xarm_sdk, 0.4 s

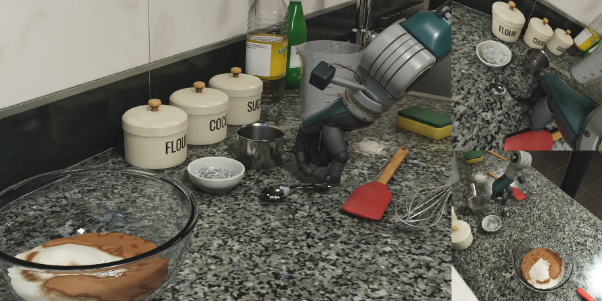R 433 -485 13, 13 12 -98, 26 -96 -8, 7, tips 18 31 106, 18 63 108, 7 43 74, -10 41 66, -21 39 60. Camera 747 263 391, -21 -90 -38, -98 22 2
arm.set_servo_cartesian([432.6, -484.7, 13.3, -175.2, -8.7, 14.6])
arm.set_gripper_position(64)
arm.move_thumb(17.7, 30.8, 106.3)
arm.move_index(17.8, 62.8, 107.7)
arm.move_middle(6.7, 43.1, 74.2)
arm.move_ring(-9.8, 40.6, 66.0)
arm.move_little(-21.4, 38.9, 59.9)

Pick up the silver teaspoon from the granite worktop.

arm.set_servo_cartesian([425.0, -487.3, 14.0, -182.4, 0.0, 13.5])
arm.move_thumb(17.8, 30.8, 106.0)
arm.move_index(17.8, 62.7, 107.6)
arm.move_middle(6.6, 43.2, 74.3)
arm.move_ring(-9.8, 40.6, 66.1)
arm.move_little(-21.3, 38.8, 60.1)
